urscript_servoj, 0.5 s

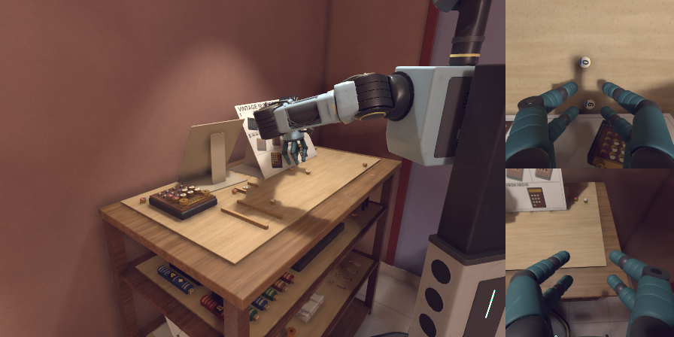R joints 104 84 -118 134 -124 30 -58, 481 -192 150, 65 46 -61, 58 -82 0, 49, tips 19 -32 131, 19 32 131, -19 32 131, -19 -32 131. L joints 62 50 -63 89 -97 98 163, 482 255 61, -16 -11 -98, -60 80 0, 30, tips 19 23 131, 19 -23 131, -19 -23 131, -19 23 131. Torso joints 746. Base. Camera -587 682 418, 92 -21 -33, -23 -97 0
servoj([1.8152, 1.4685, -2.0521, 2.3463, -2.1656, 0.5245, -1.0173]) # right
rq_move(144) # right
set_thumb([0.019, -0.032, 0.131]) # right
set_index([0.019, 0.032, 0.131]) # right
set_middle([-0.019, 0.032, 0.131]) # right
set_ring([-0.019, -0.032, 0.131]) # right
servoj([1.0791, 0.8723, -1.0967, 1.5618, -1.6976, 1.7105, 2.8385]) # left
rq_move(187) # left
set_thumb([0.019, 0.023, 0.131]) # left
set_index([0.019, -0.023, 0.131]) # left
set_middle([-0.019, -0.023, 0.131]) # left
set_ring([-0.019, 0.023, 0.131]) # left
set_torso([0.746])
set_base([0.000, 0.000, 0.0000])

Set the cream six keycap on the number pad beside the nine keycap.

servoj([1.8150, 1.4676, -2.0522, 2.3452, -2.1650, 0.5240, -1.0177]) # right
rq_move(145) # right
servoj([1.0394, 0.8652, -1.1114, 1.5286, -1.7171, 1.6556, 2.8148]) # left
set_middle([-0.019, -0.024, 0.131]) # left
set_base([0.000, 0.000, 0.0002])
